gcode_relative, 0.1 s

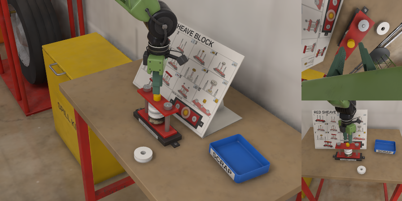R 916 -69 158, 0 0 -100, -51 -86 0, 38. Base. Camera 521 -1070 857, 29 77 -57, 94 -34 1

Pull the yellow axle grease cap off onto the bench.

G91 G1 X-0.7 Y1.2 Z-8.3
